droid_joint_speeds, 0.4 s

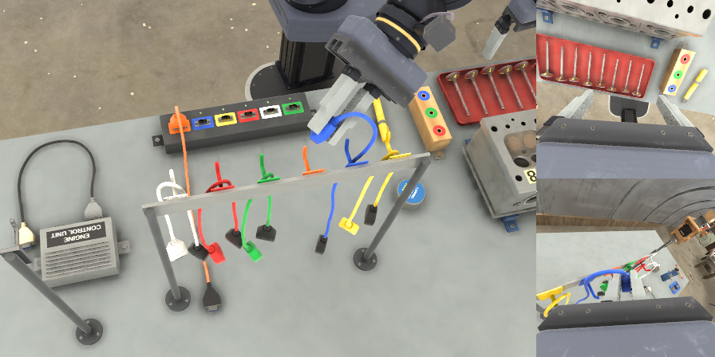R joints -6 36 2 41 -75 77 22, 651 -429 410, 40 -76 -51, -50 -65 57, 15. L joints -28 28 -5 88 -17 73 30, 460 86 172, 0 0 -100, 0 -100 0, 110. Torso joints 490. Camera 951 -646 953, -42 21 -88, 35 94 5

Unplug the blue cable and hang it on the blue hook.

[0.35, -0.18, 0.07, 0.07, 0.23, -0.30, -0.38, 1.00, 0.00, 0.00, 0.00, 0.00, 0.00, 0.00, 0.00, 0.00, 0.000]
